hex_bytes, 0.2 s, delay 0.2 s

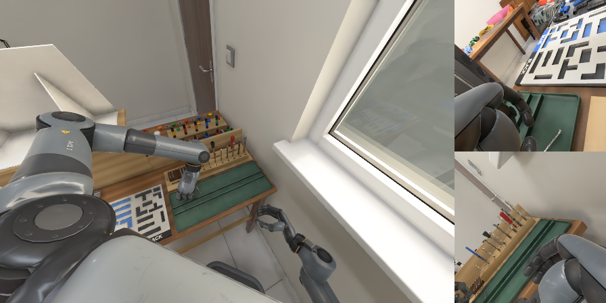R 126 608 209, -95 17 26, 29 16 94, 30, tips 17 23 123, 26 70 125, 6 70 124, -15 70 121. L -177 636 316, -3 100 0, 30 1 96, 4, tips 17 -32 107, 25 -61 109, 6 -44 75, -13 -40 67. Base. Head 20 48. Camera 665, 0 74 67, 100 0 0

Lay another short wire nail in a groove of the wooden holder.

800800800800800800AE280080080080080080080080080080080080080C8558768097EF7FFF41800800800800800800800800800800800800800800800800800
